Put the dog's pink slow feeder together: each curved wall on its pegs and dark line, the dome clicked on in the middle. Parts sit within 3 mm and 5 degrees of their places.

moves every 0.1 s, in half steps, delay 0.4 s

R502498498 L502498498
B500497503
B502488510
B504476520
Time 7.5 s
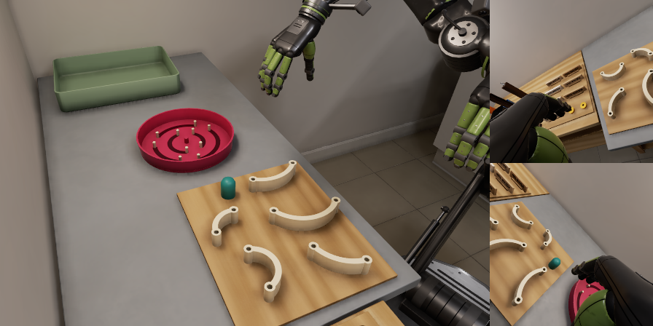C538 R527597442501600500424501434096t515488623i521606624m504606625r487607622l472604602e592544518 L589584369501600500575500566096t515512623i521394624m504394625r487393622l472396602e648535319

B505464529
B507455537
B508450541
B509449543
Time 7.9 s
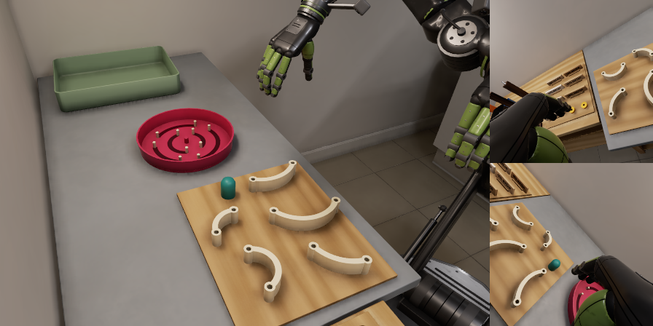C538 R524597440501600500426501432096t515488623i521606624m504606625r487607622l472604602e585544519 L588584369500600500574500568096t515512623i521394624m504394625r487393622l472396602e647534322

B508449543
B508454539
B507460534
B505469526
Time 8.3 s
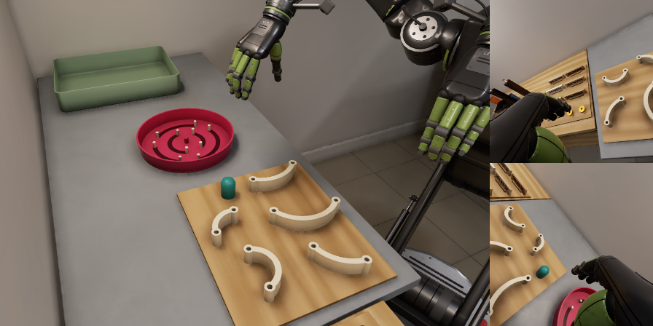C538 R505598438501600500435501424096t515488623i521606624m504606625r487607622l472604602e557544522 L576584374501600500565500576096t515512623i521394624m504394625r487393622l472396602e642534333

B503480517
B501492507
L509498499
hold
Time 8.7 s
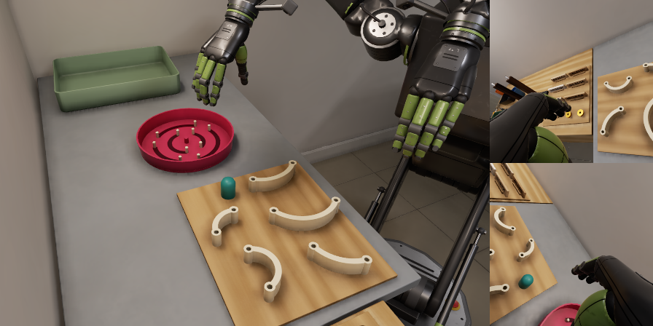C538 R489598432501600500443501418096t515488623i521606624m504606625r487607622l472604602e533544522 L567584376501600500557499582096t515512623i521394624m504394625r487393622l472396602e637535342

hold
hold
hold
hold
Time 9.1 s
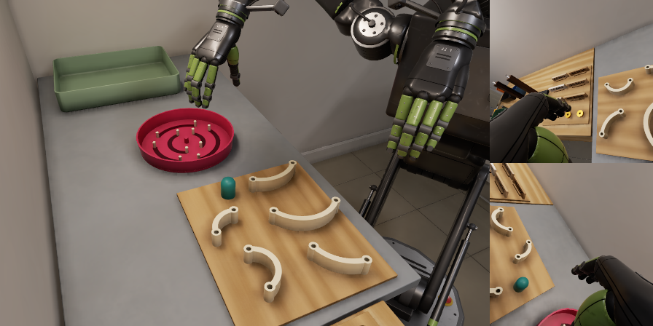C538 R489597431501600501444501417096t515488623i521606624m504606625r487607622l472604602e530544521 L568584376501600500556499583096t515512623i521394624m504394625r487393622l472396602e637535343

hold
hold
hold
hold
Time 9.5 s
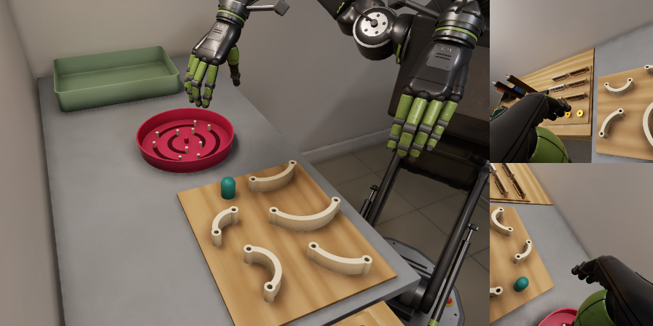C538 R488598431501600500444501417096t515488623i521606624m504606625r487607622l472604602e530544522 L566584376501600500556499583096t515512623i521394624m504394625r487393622l472396602e636535343

Rr500499500
Ri501500500m501500500r500480501l501492504
Ri502500500m502500500r501448487l503463506
Ri502500500r502438457l507439486
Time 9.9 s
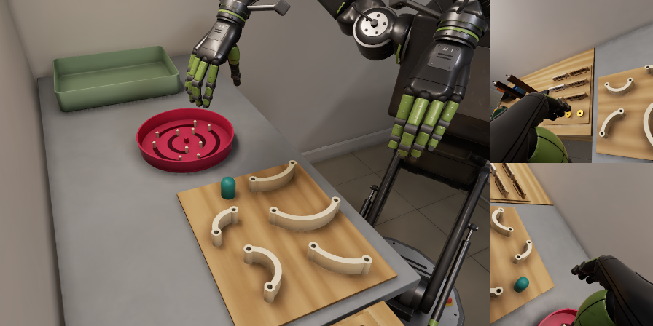C538 R488597431501600500444501417096t515488623i521606624m504606625r487607622l472604602e530544522 L567584376501600500556499583096t515512623i521394624m504394625r487393622l472396602e636535343

Rr502460447l506448460
Rl504475456
Rr501499488l500497472
Rr500500498l500500492
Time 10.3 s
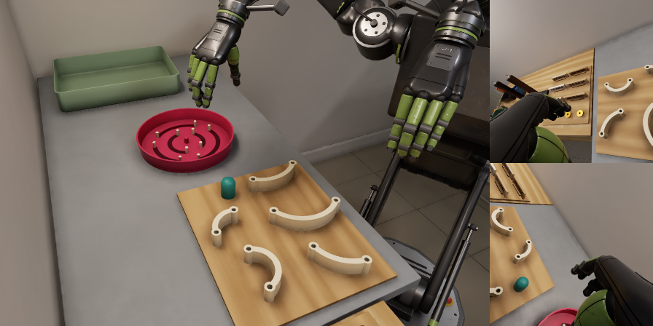C538 R488597431501600500444501417096t515488623i523605624m506606625r489552605l475563607e530544522 L567584376501600500556499583096t515512623i521394624m504394625r487393622l472396602e636535343

R504500499500498500500t500505501i500493501m500494500r500500497l500501496 L505498498
R515510493500490500500t500512501i500485501m500488500 L514498486
R528522487500480500500t500513501i501486501m500488500 L527498473
R538530484500470500500t500513500i501489500m500488500 L547500453
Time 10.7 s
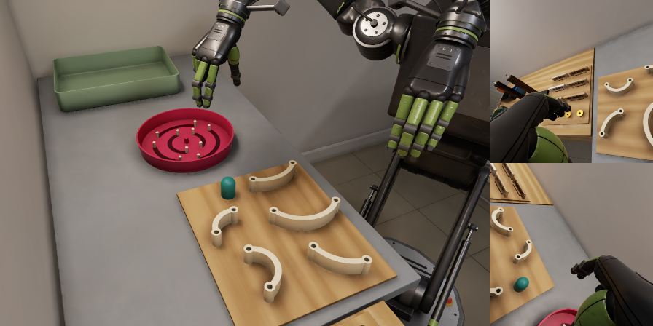C538 R488597431501600500444501417096t515488623i523605624m506606625r490540569l478538562e530544522 L567584376501600500556499583096t515512623i521394624m504394625r487393622l472396602e636535343

R543534481499464502500t500512500i500489500m500488500 L561498437
R547538481499462502500t500513500i500489500m501488500 L571498428
R545536482500462500500t500512500i500489500m501488500 L574498425
R542534483500460500500t500511500i500488500m500488500 L575500423e606524476
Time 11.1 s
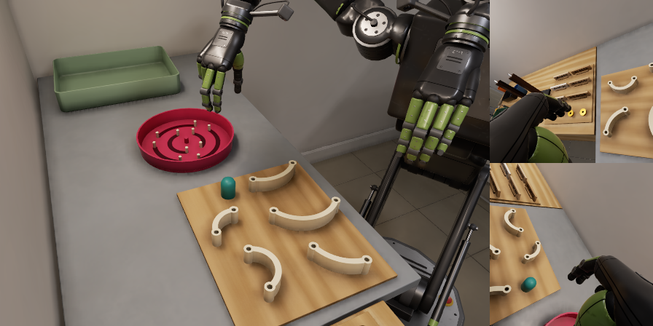C538 R493602429501600500456501410073t515502624i524589626m506592625r490540566l478539560e529547522 L572584371501600500556499583096t515512623i521394624m504394625r487393622l472396602e643536339

R540534483500460500500t500510500i500488500m500488500 L575498423
R540534484500462500500t500509500i500494500m500493500 L571498428498500499500
R540534484500462500500t500503500i500496500m500495500 L564498434
R540534483500460500500t500503500m500496500 L550498450
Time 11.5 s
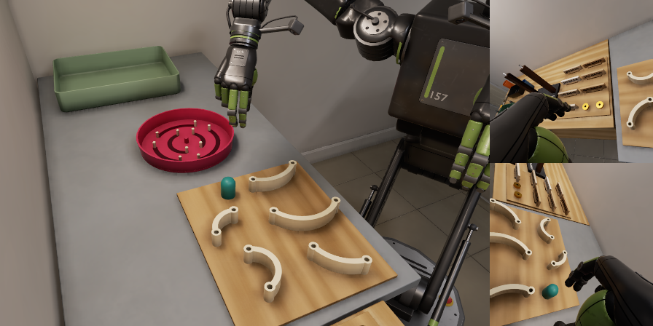C538 R502610425501600500484500401043t515517624i524574626m507577625r490540566l478539560e525553521 L587584355501600501556499583096t515512623i521394624m504394625r487393622l472396602e665542332

R540534483500460500500t500503499i500496499m500497499 L533498467
R540536483500462500500t501516496i499492497m500492497r500500498l501500498 L516500485
R540540483500462500500t500505499i500498499m500497499r500500499l501500500
R540544484500460500500t501510498i499496499m499495499r500501498l501500498
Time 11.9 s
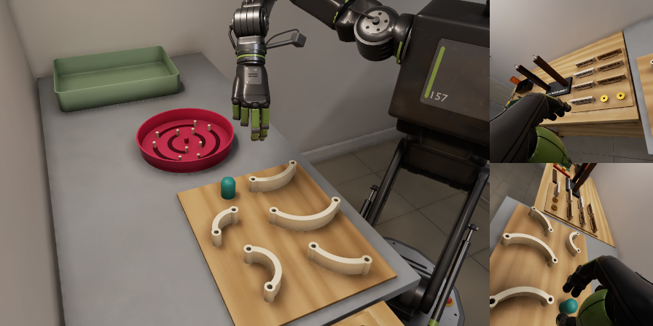C538 R512619421501600500517500401027t515525624i524566626m506567625r490540566l478539560e520559518 L601584340501600500556499583096t515512623i521394624m504394625r487393622l472396602e684549331

R537544486500462500500t499493502i500505502m500504502r500500501l500500501 L501498498
R527542489500470500500r500500501
R513536494500480500500
R505522498
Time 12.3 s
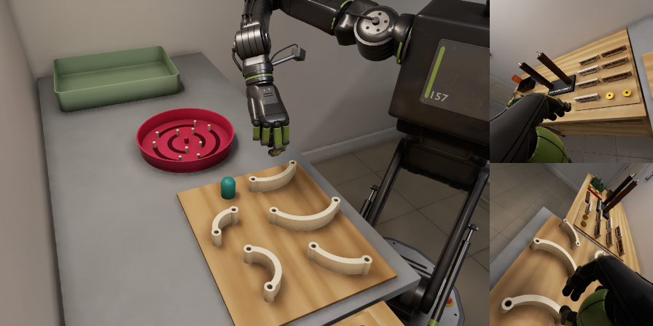C538 R520628418501600500544500410011t516535622i523561624m506562624r490540565l479539558e514567513 L602584339501600500556499583096t515512623i521394624m504394625r487393622l472396602e686550331

R502504501500498500500
hold
hold
hold
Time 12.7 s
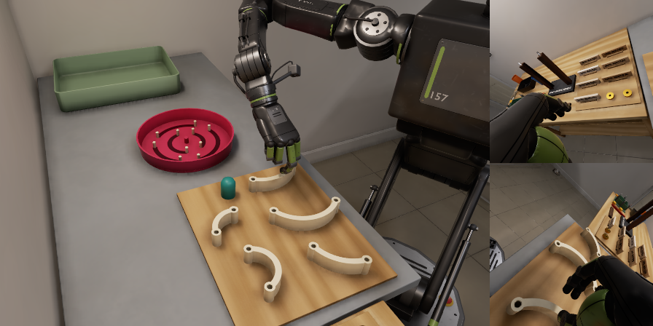C538 R523634417501600500555499417023t515528624i523566626m506566625r490540566l479539560e510572509 L602584339501600500556499583096t515512623i521394624m504394625r487393622l472396602e686550331

hold
hold
R503496499 L504498501
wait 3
R502518501
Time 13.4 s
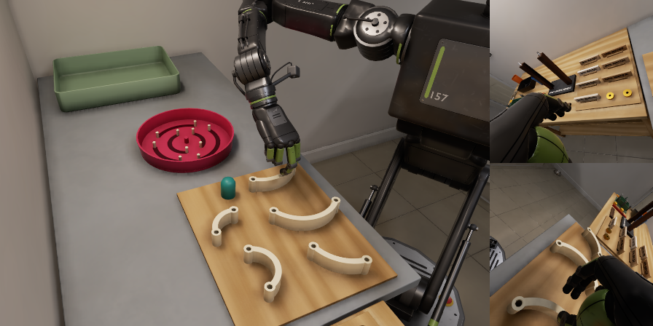C538 R523634417501600500555499417023t515528624i523566626m506566625r490540566l479539560e510572509 L602584339501600500556499583096t515512623i521394624m504394625r487393622l472396602e686550331

R502538501501500503500
R502544501
R502538501t500505500i500494500m500495500
R502526501
R502514501t500505500i500494500m500495500
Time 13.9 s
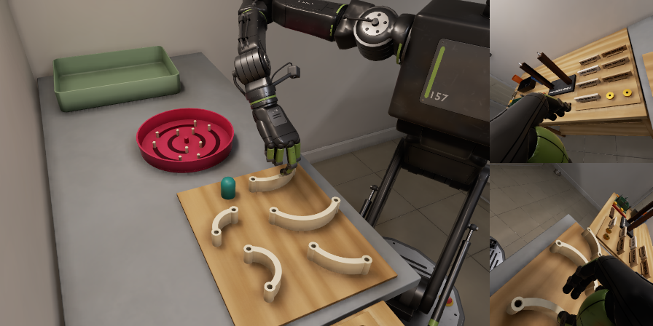C538 R523637417501600500555500417023t515528624i523566626m506566625r490540566l479539560e510573508 L603584339501600500556500583096t515512623i521394624m504394625r487393622l472396602e686550331

Rt500504500i500494500m500495500
Rt500504500i500494500m500495500
Rt500504500i500493500m500494500
Rt500499500i500499499m500494500
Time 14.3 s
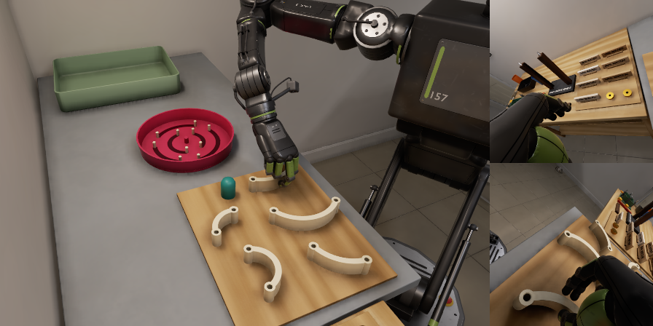C538 R523644417500600501555500417015t515532624i523561626m506562625r490540566l479539560e509575507 L602584339501600500556499583096t515512623i521394624m504394625r487393622l472396602e686550331

Rt501506498i499496498m500498498
Rt502512496i499495497m499498497r500500497l500500498
Rt502517495i499494498m499496497l501500497
Ri499493498r500500497
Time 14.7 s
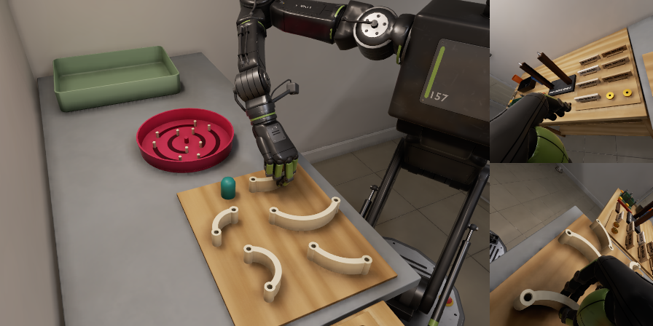C538 R523645417500600500555500417008t515533625i524556627m507557626r490540566l479539560e509575507 L602584339501600500556500583096t515512623i521394624m504394625r487393622l472396602e686550331

R503496499t502516495i498492497m500493497r500500497l501501498
R502480501t502519493i498489496m500491495r500500497l500500498
R502462501r500500497l500500498
R499446504500506500500t502520493r500500497l500500498
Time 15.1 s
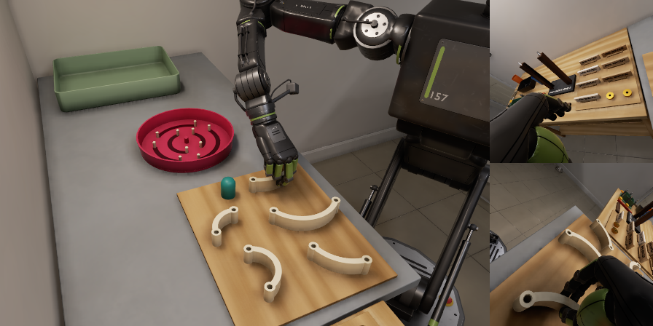C538 R523645417500600501555500417007t515534624i524556626m506557625r490540563l479539557e509575507 L602584339501600500556499583096t515512623i521394624m504394625r487393622l472396602e686550331

R495438507500512500500m499491496l500501498
R488446515500522500500t503520493i497490496r500501497l500501498
R477460522500534500500
R472474526500538500500l500501498
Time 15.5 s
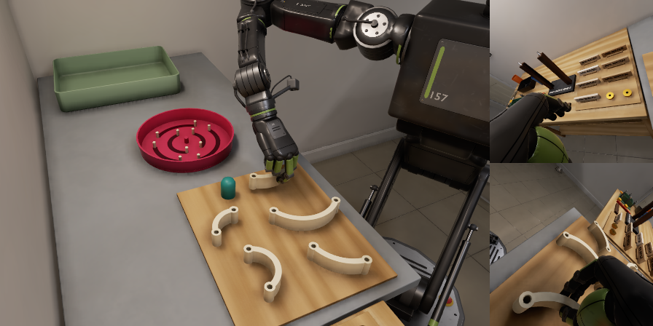C538 R523640417500600500555500416006t515535624i525555626m507557625r490540560l479540555e510572509 L602584339501600500556499583096t515512623i521394624m504394625r487393622l472396602e686550331

R468484529500538500500
R468492529498538499500r500502499
R468498531500538500500
R468498529500538500500
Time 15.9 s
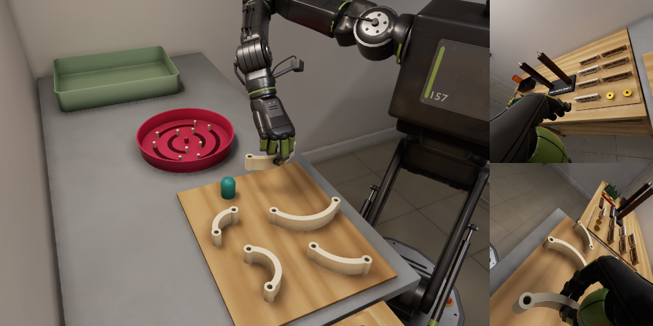C538 R519630420500600501537501407006t515535624i524555626m507557625r490541557l478541552e516563515 L602584339501600500556499583096t515512623i521394624m504394625r487393622l472396602e686550331

R469498527500538500500
R469498527500538500500
R471498528500538500500
R472498526499538502500
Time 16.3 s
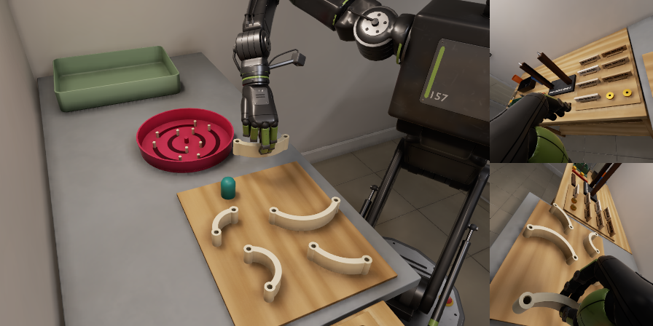C538 R511629427500600500510500400006t515535624i524555626m507557625r490542556l478542551e524554520 L602584339501600500556499583096t515512623i521394624m504394625r487393622l472396602e686550331

R472498526499538502500
R472498526500540500500
R472498526500540500500e515472495
R472498526500538500500
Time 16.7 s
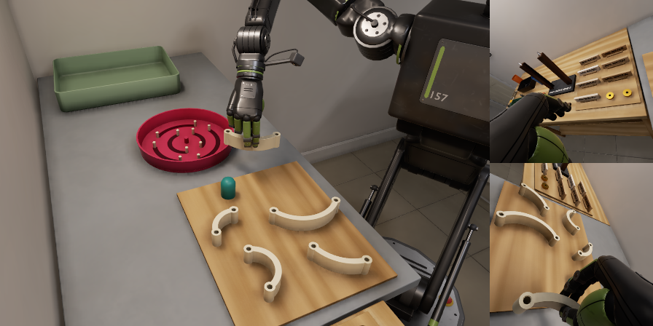C538 R504629433501600500481500402006t515535624i524555626m507557625r490542556l478542551e529545521 L602584339501600500556500583096t515512623i521394624m504394625r487393622l472396602e686550331

R472498526500538500500
R472498526500540500500
R472498526500540500500
R472498524500540500500
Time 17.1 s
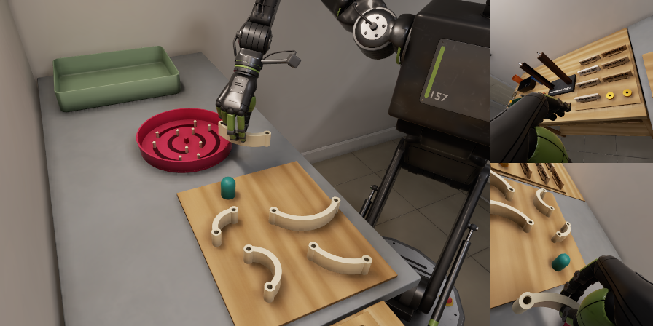C538 R498629439500600500454500411006t515535624i524555626m507557625r490542556l478542551e532539520 L603584339501600500556500583096t515512623i521394624m504394625r487393622l472396602e686550331

R472496524500540500500t504520493i497489496
R472498524500538500500
R472498524502538501500
R472498524502538501500
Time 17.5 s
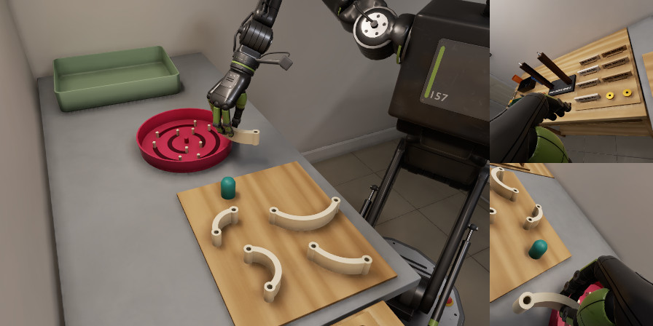C538 R491629444500600500431500428006t515535624i524555626m507557625r490542556l478542551e534543524 L602584339501600500556500583096t515512623i521394624m504394625r487393622l472396602e686550331

R472496524500538500500
R472498524500538500500
R472498524500540500500
R472498524500538500500
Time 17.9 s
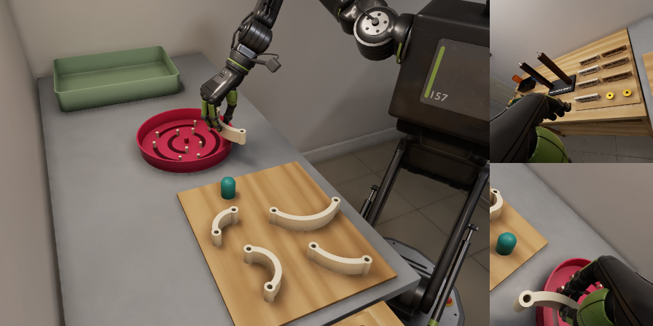C538 R485629450500600500413500451006t515535624i524556626m507557625r490542556l478542551e534546525 L602584339501600500556500583096t515512623i521394624m504394625r487393622l472396602e686550331

R472498524500538500500
R472498524502538501500
R472498526502538501500
R472498526500538500500
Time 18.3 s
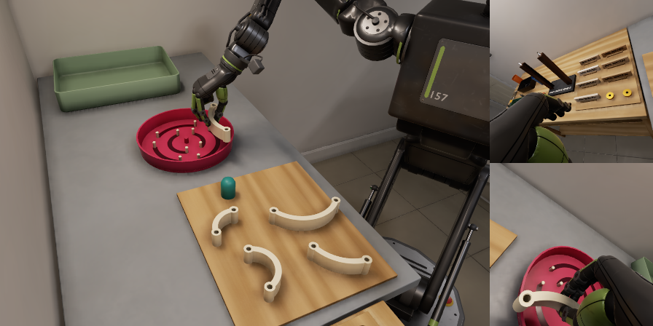C538 R479629455501600500402500478006t515535624i524556626m507557625r490542556l478542551e532548525 L602584339501600500556500583096t515512623i521394624m504394625r487393622l472396602e686550331

R472498526500540500500
R472498526500538500500
R470496525500538500500
R470496525502538501500
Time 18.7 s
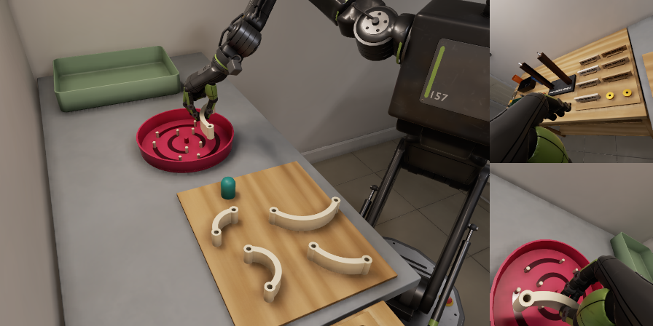C538 R472629461500600500400500506006t515535624i524556626m507557625r490542556l478542551e528551523 L602584339501600500556500583096t515512623i521394624m504394625r487393622l472396602e686550331

R472498526502538501500
R471498528500538500500
R468498529500538500500
R466498528500538500500
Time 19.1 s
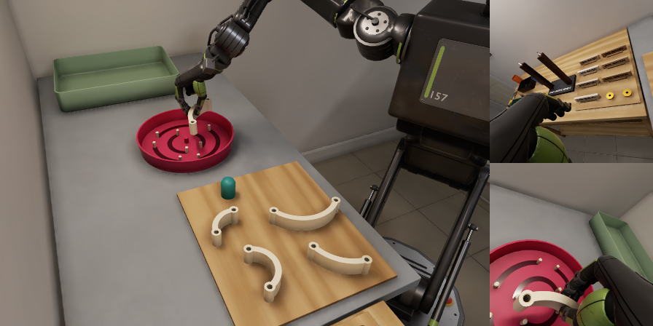C538 R465629467501600500406501535006t515535624i524556626m507557625r490542556l478542551e524554521 L602584339501600500556500583096t515512623i521394624m504394625r487393622l472396602e686550331

R466502528500538500500
R468508529502538501500
R471516528502538501500
R481524517499532502500
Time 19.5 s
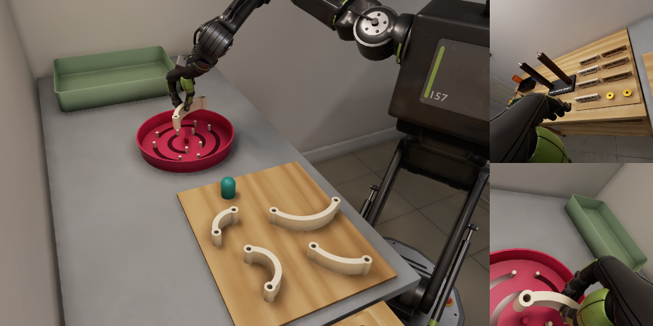C538 R458629473501600500420500560006t515535624i524556626m507557625r490542556l478542551e520558518 L602584339501600500556500583096t515512623i521394624m504394625r487393622l472396602e686550331

R494528506499522502500
R500518500502512501500
hold
R502496501500500500500
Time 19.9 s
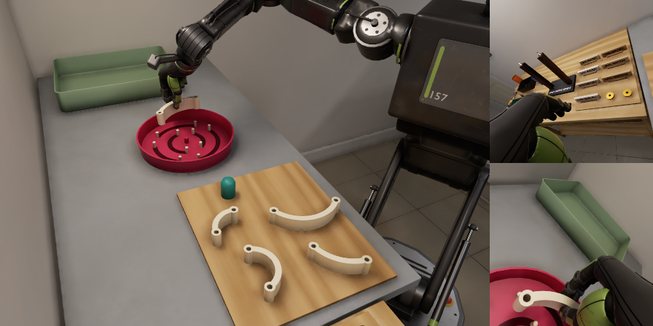C538 R451633479501600500440500580006t515535624i524556626m507557625r490542556l478542551e515564514 L602584339501600500556500583096t515512623i521394624m504394625r487393622l472396602e686550331

hold
hold
R502508501498502506500
R503518503497506509500
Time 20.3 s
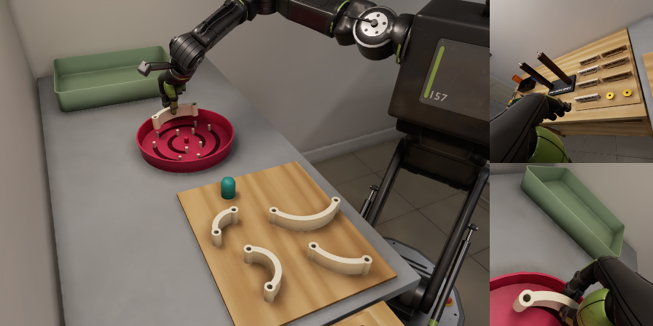C538 R451636479501600501446500584006t515535624i524556626m507557625r490542556l478542551e514566513 L602584339501600500556499583096t515512623i521394624m504394625r487393622l472396602e687550331

R503520503
R502514501499502502500
R503510499
R503508499502500501500
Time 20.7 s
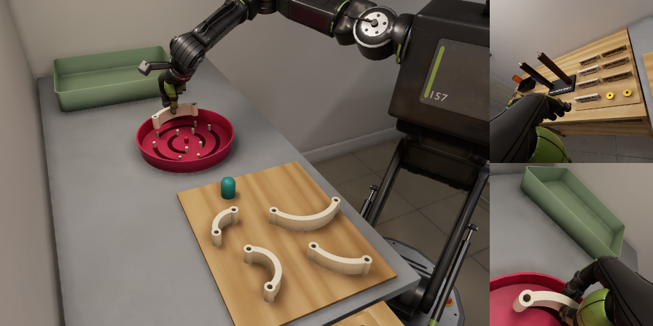C538 R451638479498600500447499585006t515535624i524556626m507557625r490542556l478542551e514566513 L602584339501600500556499583096t515512623i521394624m504394625r487393622l472396602e687550331

R503508499504500501500
R503510499505500504500
R503514499509500505500
R503514497510500508500
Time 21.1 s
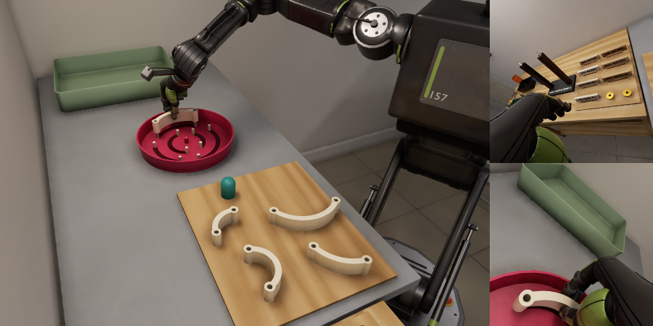C538 R451641480496600500449499586006t515535624i524556626m507557625r490542556l478542551e514567513 L602584339501600500556500583096t515512623i521394624m504394625r487393622l472396602e686550331

R503512497510500508500
R503510497511500506500
hold
hold
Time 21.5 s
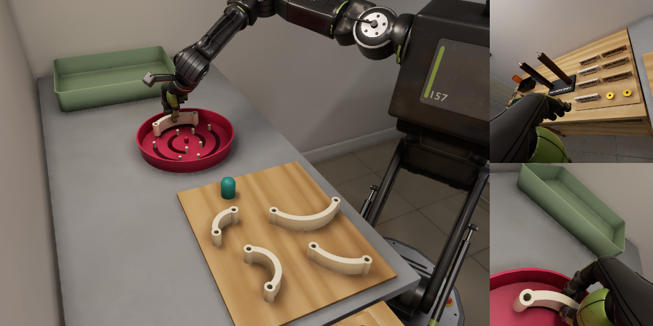C538 R451644480494600504449493586006t515535624i524556626m507557625r490542556l478542551e512569511 L602584339501600500556500583096t515512623i521394624m504394625r487393622l472396602e686550331

hold
R503498499t502515495i498491496m499493497
Rt501505499i499497499m500498499
Rt500499500i500501500m500501500
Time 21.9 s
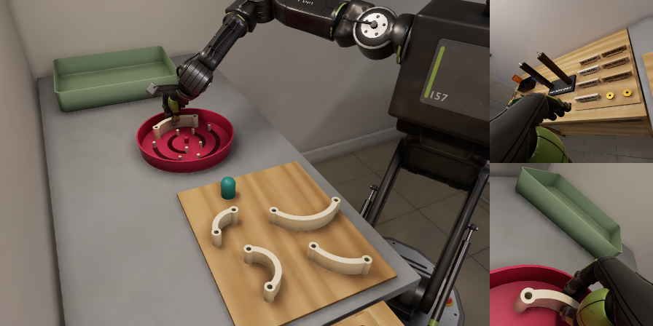C538 R451646480490599510449486585006t515536624i524556626m507557625r490542556l478542551e511571510 L602584339501600500556500583096t515512623i521394624m504394625r487393622l472396602e686550331

Rt500497500i500503500m500503500 L503498499
Rt500496500i500503500m500503500
hold
R503492499t500499500i500504500r500499501l500499501
R503476499t500501500i500502499r500497503l500500503
R503458499499498502500t500496500i500505499m499505499r500498506l500499503
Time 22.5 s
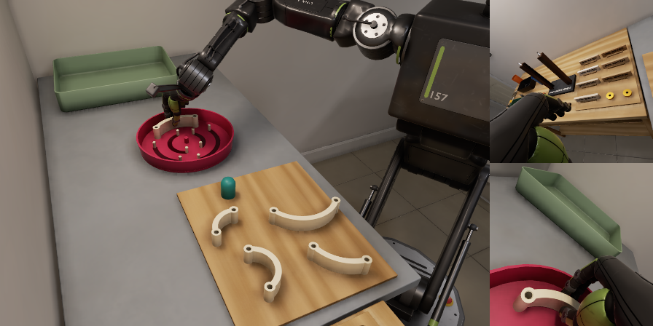C538 R451646479490599510449487585012t515533624i524560626m507560626r490542556l478542551e511571510 L602584339501600500556499583096t515512623i521394624m504394625r487393622l472396602e686550331

R508438496500486500500l501497504
R515430488500472500500r500500503l501498505
R528440474498464499500r500500502
R542460460499460497500r500500502l500501503e525472524
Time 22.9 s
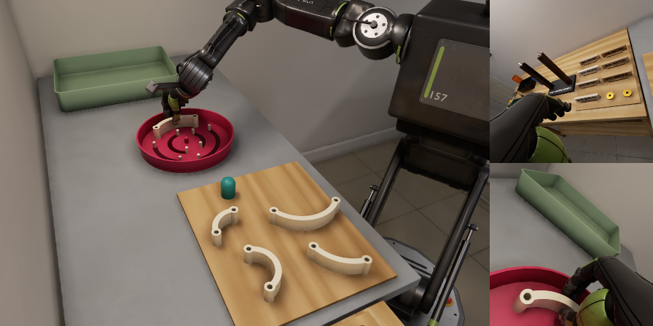C538 R451642479490599510449487585017t515531624i524563626m507563626r490540559l478541554e512569511 L602584339501600500556499583096t515512623i521394624m504394625r487393622l472396602e686550331

R547478451501460498500r500500502l500500502
R547490447500460500500r500500502
R548498449499462497500
R547498451499462497500r500500501
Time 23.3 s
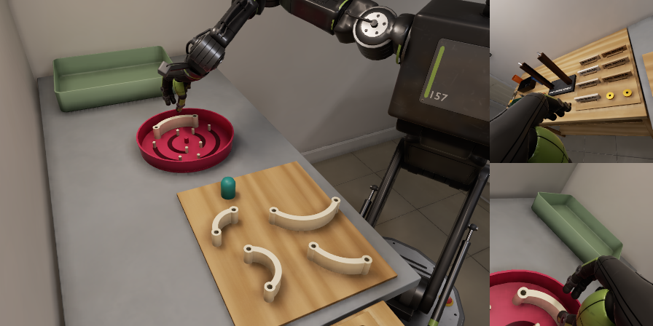C538 R456630474489599506430488570023t515528624i524566625m506566625r490540563l479539558e518561516 L603584339501600500556500583096t515512623i521394624m504394625r487393622l472396602e686550331

R545498452499460497500
R545498452499460497500
R545498452501460498500
R545498452501460498500
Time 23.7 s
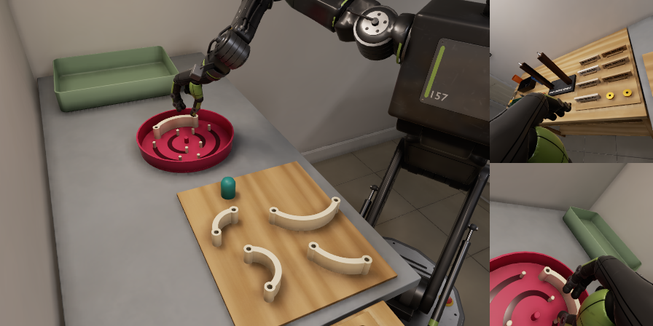C538 R466629463489599503412489547024t515528624i524566625m506566625r490540565l478539560e520558518 L602584339501600500556499583096t515512623i521394624m504394625r487393622l472396602e686550331

R542498454499460497500
R542498454499462497500
R544498454501462498500
R542498454501460498500
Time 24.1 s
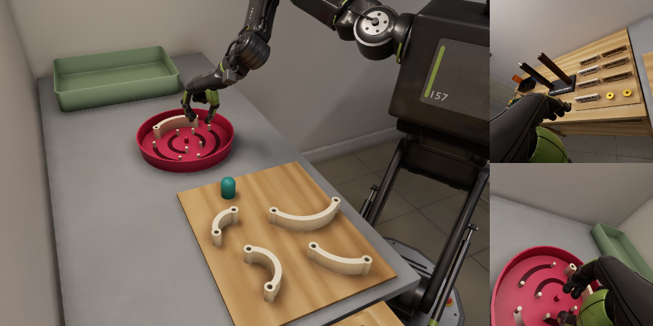C538 R477629451490600499402490515024t515528624i524566625m506566625r490540566l478539560e521556519 L602584339501600500556499583096t515512623i521394624m504394625r487393622l472396602e686550331

R542498455501460498500
R542498455501460498500
R542498455501462498500
R542498455501462498500
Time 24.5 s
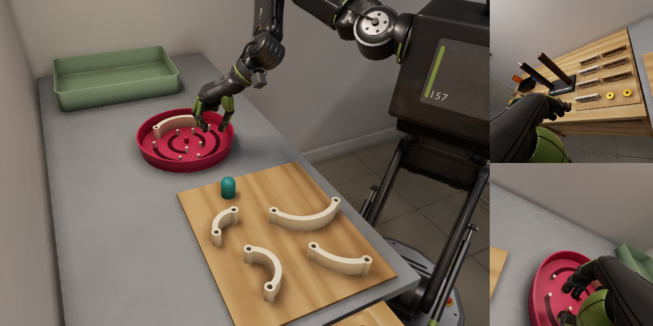C538 R484629443492600497401492489024t515528624i524566625m506566625r490540566l478539560e522556519 L602584339501600500556500583096t515512623i521394624m504394625r487393622l472396602e686550331

R542498455501460498500
R542498455501460498500
R542498455501460498500
R542498455501460498500
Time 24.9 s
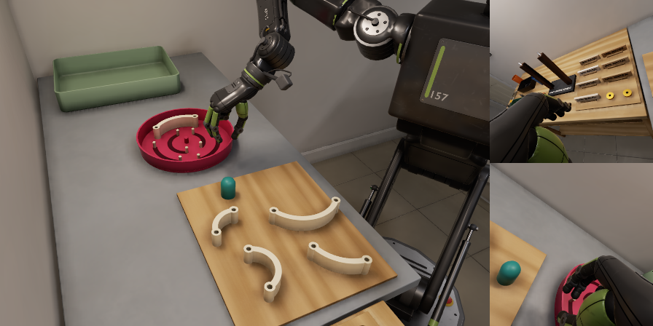C538 R493629433495600496408493461024t515528624i524566625m506566625r490540566l478539560e520557518 L602584339501600500556500583096t515512623i521394624m504394625r487393622l472396602e686550331

R542498454501460498500
R542498454502460501500
R542498454502462501500
R542498454501462498500
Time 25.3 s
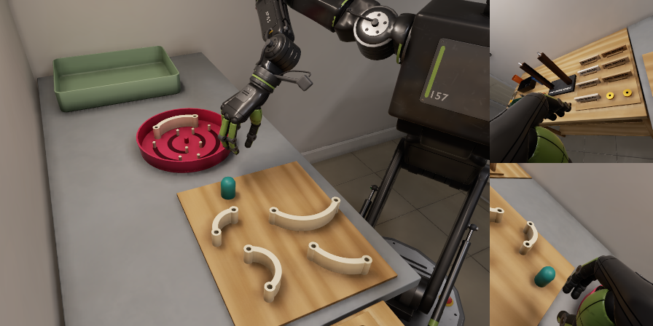C538 R502629424497600495424495436024t515528624i524566625m506566625r490540566l478539560e518560516 L602584339501600500556500583096t515512623i521394624m504394625r487393622l472396602e686550331

R543498452501460498500
R543498452503460499500
R545498452502460501500
R545498452502462501500
